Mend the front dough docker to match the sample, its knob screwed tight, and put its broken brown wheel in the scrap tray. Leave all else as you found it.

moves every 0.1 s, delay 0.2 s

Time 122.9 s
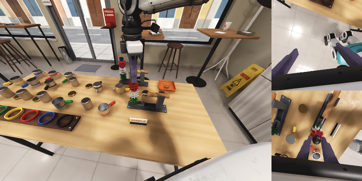C542 R496564339500600500518500402037e561487302 L399520244500600500595500532128e403479173 E481542

R501500500500496500500
R501500500500476500500
R500500500500456500500
R500500501500448500500
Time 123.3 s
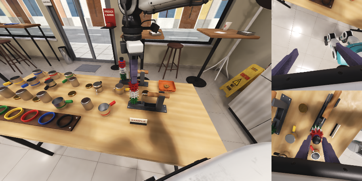C542 R496564339500600500525500403037e561488303 L399520244500600500595500532128e403479173 E481542

R500500501500446500500
R500500500500446500500
R500500500500446500500e504509505
R500500500500446500500
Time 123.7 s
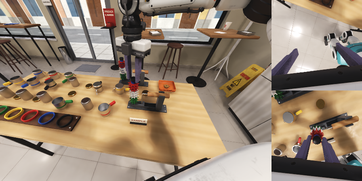C542 R496564339500600500587500450037e564493307 L399520244500600500595500532128e403479173 E481542

R500500500500446500500
R500500500500446500500
R500501500500446500500
R500501500499445500500e502508504
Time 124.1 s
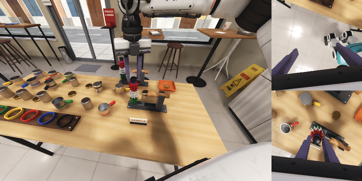C542 R496564339500600500591500541037e566499310 L399520244500600500595500532128e403479173 E481542

R500500500500445500500
R500500500500446500500
R500500500500446500500
R500500500499446500500
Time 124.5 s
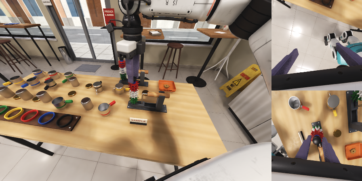C542 R496564339500600500531500595037e566503312 L399520244500600500595500532128e403479174 E481542

R500500500500446500500
R500500500500446500500e501506502
R500500499500446500500
R499500500500446500500
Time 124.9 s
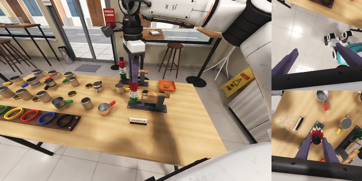C542 R496564339500600500450500587037e567507314 L399520244500600500595500532128e403479173 E481542

R500500500500446500500
R500500500500446500500e500504502
R500500500500446500500
R500500500500446500500
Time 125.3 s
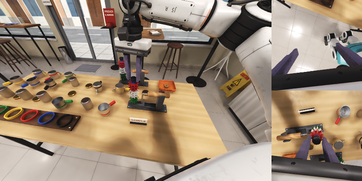C542 R496564339500600500402500522037e567510315 L399520244500600500595500532128e403479174 E481542

R500501500500449500463
R500500500500469500500
R500500500500490499500
hold
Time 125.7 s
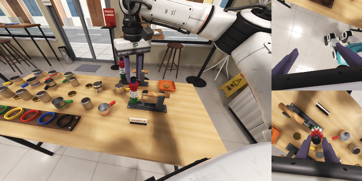C542 R496564339499600500411499455033e566513316 L399520244500600500595500532128e403479173 E481542

R500500500500500500500
hold
R500500500500504500500
R500500500500523499500
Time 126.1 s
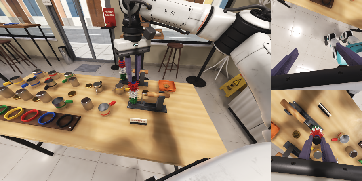C542 R496564339500600500411499454027e566513317 L399520244500600500595500532128e403479174 E481542

R500500500500544499500e500492497
R500500500500553500500
R501500500500554500500
R501500500500554499500
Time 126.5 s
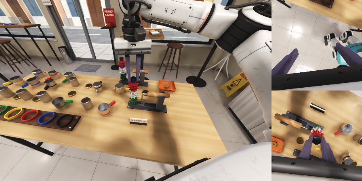C542 R496564339499600500400499508027e567511316 L399520244500600500595500532128e403479174 E481542

R500500500499554499500e498490496
R500500499499554499500
R501500499499554499500
R500500499499554499500
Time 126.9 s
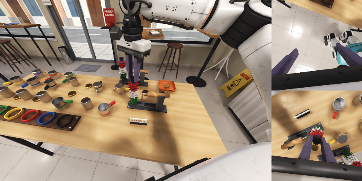C542 R496564339499600500439499579027e567507314 L399520244500600500595500532128e403479174 E481542

R500500499499555500500
R500500499499555500500e499491496
R500500499499554500500
R500500499499554500500
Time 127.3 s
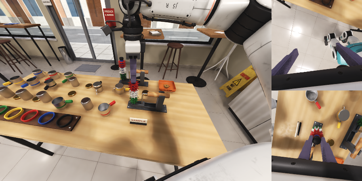C542 R496564339500600501507499600027e567505313 L399520244500600500595500532128e403479173 E481542

R500500499499554500500
R500500499499554500500e497489494
R500500499499554500500
R500500500500554500500
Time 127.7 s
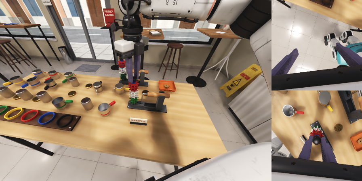C542 R496564339500600500579500562027e566501311 L399520244500600500595500532128e403479173 E481542

R500500500500554500500
R500500500500555500500e497488493
R500500500500555500500
R500500500499554500500
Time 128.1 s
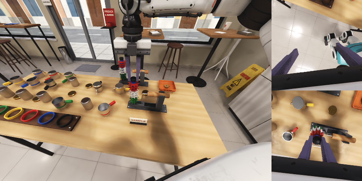C542 R496564339500600500596500473027e565495308 L399520244500600500595500532128e403479174 E481542

R500500499499554499500
R500500499499554499500e492487491
R500500499499550499500
R500500499499531499500
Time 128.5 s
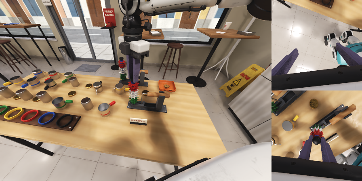C542 R496565339499600500544501410027e563490304 L399520244500600500595500532128e403479173 E481542

R500500499499511500500
hold
hold
R500500500499500500510
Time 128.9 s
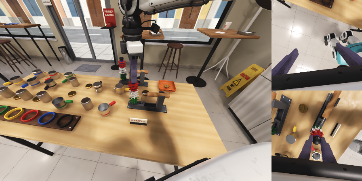C542 R496565339500600501518501402027e562488303 L399520244500600500595500532128e403479173 E481542

hold
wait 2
R500500500500496500500
R500500500500476500500
R500500500500456500500
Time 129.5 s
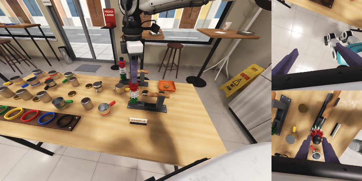C542 R496565339500600500518500402037e562488303 L399520244500600500595500532128e403479173 E481542

R501500500500448500500
R500500500500446500500
R500500500500445500500
R500500500500445500500e502509505
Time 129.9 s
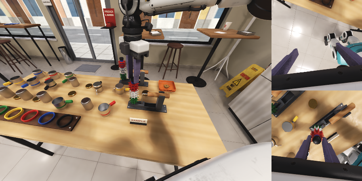C542 R496565339500600500567500426037e564492306 L399520244500600500595500532128e403479173 E481542

R500501500500446500500
R500500500500446500500
R500500500500446500500
R500500500500446500500
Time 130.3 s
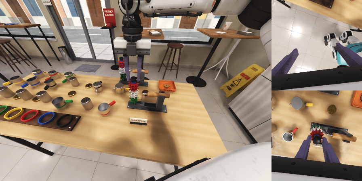C542 R496564339500600500600500501037e565496309 L399520244500600500595500532128e403479174 E481542

R500500500500446500500e502508504
R500500500500446501500
R500500500500446500500
R500500500500446500500
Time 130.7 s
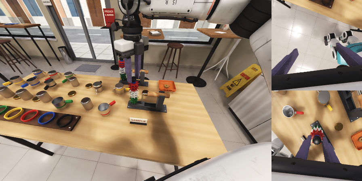C542 R496564339500600500559500581037e566502312 L399520244500600500595500532128e403479174 E481542

R500500500500445500500e501507504
R500501500500445500500
R500500500500446500500
R500501500500446500500
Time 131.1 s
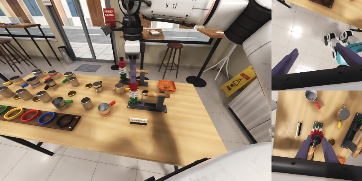C542 R496564339500600500489500599037e567505313 L399520244500600500595500532128e403479173 E481542

R500500500500446500500e500506502
R500500499500446500500
R499499500500446500500
R500500500500446500500
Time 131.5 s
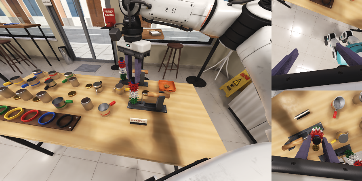C542 R496565339500600500413500550037e567510315 L399520244500600500595500532128e403479173 E481542

R500501500500445500500e499505502
R500501500500449500463
R500500500500469500500
hold
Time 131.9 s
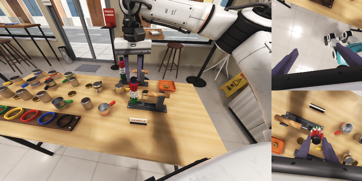C542 R496564339499600500402499479037e567512316 L399520244500600500595500532128e403479173 E481542

R501500500500499499500
hold
R500500500500500500500
R500500500500504500500
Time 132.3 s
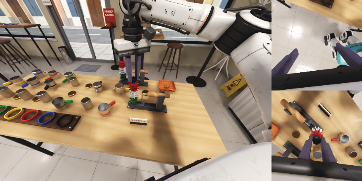C542 R496564339500600500412500453027e566513317 L399520244500600500595500532128e403479174 E481542

R500500500500523500500
R500500500500544499500
R500500500500552499500e499491497
R500500500500554499500
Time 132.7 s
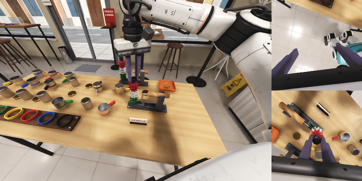C542 R496564339499600500406499467027e567512316 L399520244500600500595500532128e403479174 E481542

R501500500500554499500
R501500500499554499500
R501500499499555499500e499491496
R500500499499555499500
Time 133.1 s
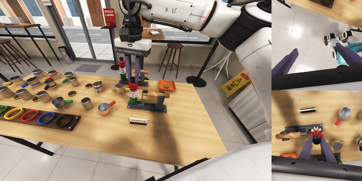C542 R496565339499600500417499555027e567509315 L399520244500600500595500532128e403479174 E481542

R500500499499554499500
R500500499499554500500
R500500499499554500500e499490496
R500500499499554500500
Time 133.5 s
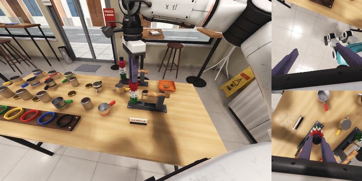C542 R496564340500600501475499597027e567506314 L399520244500600500595500532128e403479174 E481542

R499500499499554500500
R499500499499554500500
R500500499499554501500e499490494
R500500499499555501500
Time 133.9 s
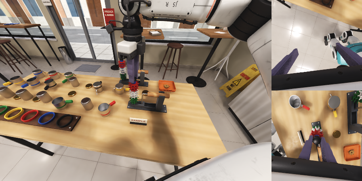C542 R496565339500600501555499584027e566502312 L399520244500600500595500532128e403479173 E481542

R499500499500555500500
R500500500500554500500
R500500500500554501500
R500500500500554500500e497488493
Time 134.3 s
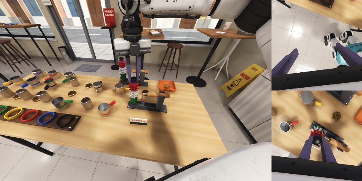C542 R496564339501600500599499515027e565497309 L399520244500600500595500532128e403479174 E481542

R500500500500554500500
R500500500500554500500
R500500500499554499500
R500500500499551499500
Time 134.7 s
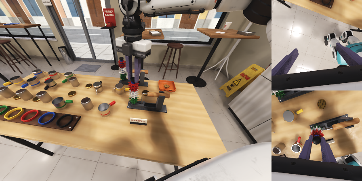C542 R496565339499600500578501437027e564493307 L399520244500600500595500532128e403479174 E481542

R500500499499531499500
R500500499499510500500
hold
hold
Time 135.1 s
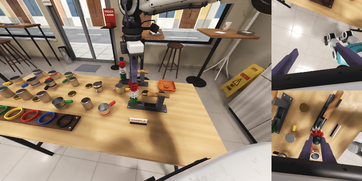C542 R496565339500600501520501402027e562489304 L399520244500600500595500532128e403479173 E481542

R500500499499500500511
hold
hold
hold
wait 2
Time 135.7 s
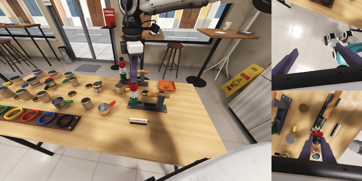C542 R496565339499600500519500402037e562489304 L399520244500600500595500532128e403479173 E481542

R500500500500496500500
R500500500500477500500e500502502
R500500500500456500500
R500500500500448500500
